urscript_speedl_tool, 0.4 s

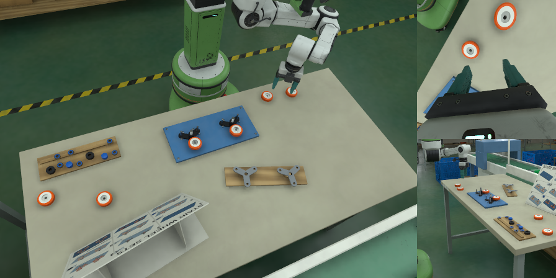R 408 929 855, -1 100 0, 97 0 -25, 70. Base. Camera 1041, 7 85 52, 100 -8 0

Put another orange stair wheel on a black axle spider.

speedl(in_tool([0.169, 0.114, 0.078, 0.00, 0.00, 0.00]), a=5)
rq_move(66)
set_base([0.000, 0.000, 0.000])
